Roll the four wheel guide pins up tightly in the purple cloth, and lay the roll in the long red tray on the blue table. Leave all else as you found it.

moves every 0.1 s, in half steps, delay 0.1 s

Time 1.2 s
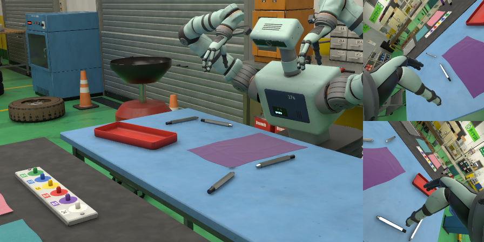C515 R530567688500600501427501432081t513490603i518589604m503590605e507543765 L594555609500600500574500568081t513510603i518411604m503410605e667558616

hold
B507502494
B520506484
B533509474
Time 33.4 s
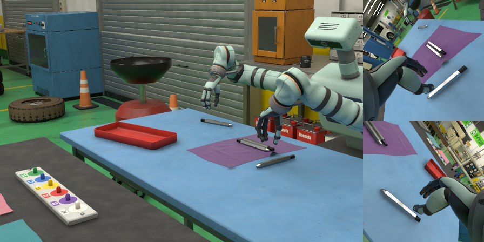C515 R526605702500600500433500426029t513518604i517560605m503560605e559587787 L561606589500600500555500416031t513482604i518439606m504439605e636592584

Le508464496
Le508466499
Le506468502
hold
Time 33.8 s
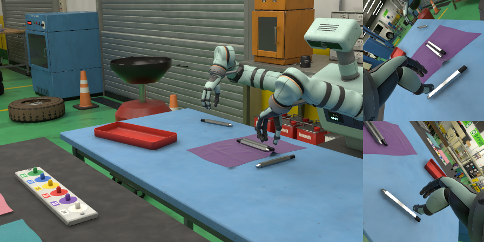C515 R526605702500600500433500426029t513518604i517560605m503560605e559587787 L561605589500600500555500416031t513482604i518439606m504439605e640582582

hold
hold
R511526499503498500500 L514526502498500499500
R520552498504498498500 L526552503494500498500e522540480
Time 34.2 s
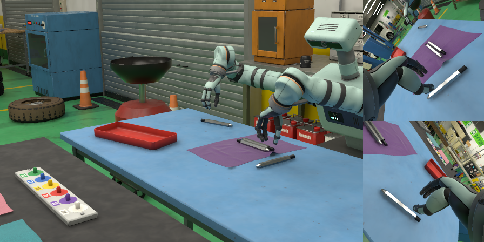C515 R526605702500600500433500426029t513518604i517560605m503560605e559588787 L561605589500600500555500416031t513482604i518439606m504439605e640581582

R518554500503500497500 L523554504
R513546500503500497500t500503500i500498500m500497500 L516546503498500499500t500498501i500505500m500503500
R507542501t500506500i500495500m500495500 L509540502t500496501i500507500m500505500
R503536503m500495500 L504534501t500495500i500507499m500505500
